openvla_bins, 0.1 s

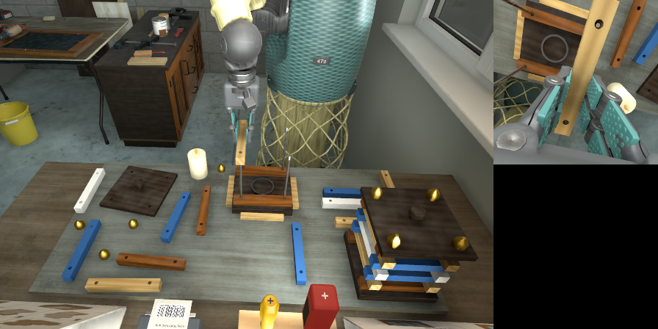R -12 -84 789, 0 75 67, -100 -3 4, 21. Base. Camera 1514, 0 -74 -67

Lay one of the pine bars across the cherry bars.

128 135 134 128 128 128 1 128 128 128
